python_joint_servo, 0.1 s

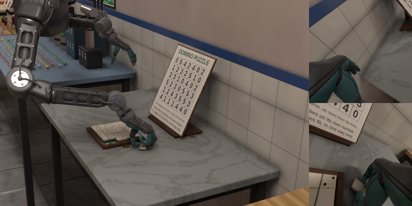R joints -11 37 -9 99 24 -46 17, 464 -370 3, -1 -1 -100, 100 1 -1, 10, tips 17 30 108, 17 66 109, 6 44 74, -10 40 66. L joints -58 42 24 144 26 -53 27, 295 352 155, 0 0 -100, -100 0 0, 96, tips 15 12 123, 21 -106 124, 4 -106 125, -13 -107 122. Torso joints 425. Camera 586 -1941 755, -5 94 -34, 100 6 2
right.servo_j([-0.185, 0.652, -0.154, 1.727, 0.422, -0.805, 0.291])
right.gripper.move(0.010)
right.move_thumb(0.017, 0.030, 0.108)
right.move_index(0.017, 0.066, 0.109)
right.move_middle(0.006, 0.044, 0.074)
right.move_ring(-0.010, 0.040, 0.066)
left.servo_j([-1.010, 0.727, 0.420, 2.512, 0.460, -0.926, 0.464])
left.gripper.move(0.096)
left.move_thumb(0.015, 0.012, 0.123)
left.move_index(0.021, -0.106, 0.124)
left.move_middle(0.004, -0.106, 0.125)
left.move_ring(-0.013, -0.107, 0.122)
torso.move(0.425)

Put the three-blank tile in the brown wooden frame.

right.servo_j([-0.185, 0.651, -0.155, 1.724, 0.421, -0.803, 0.290])
right.gripper.move(0.000)
right.move_thumb(0.017, 0.031, 0.105)
right.move_index(0.018, 0.060, 0.105)
right.move_middle(0.006, 0.044, 0.071)
right.move_ring(-0.010, 0.040, 0.063)
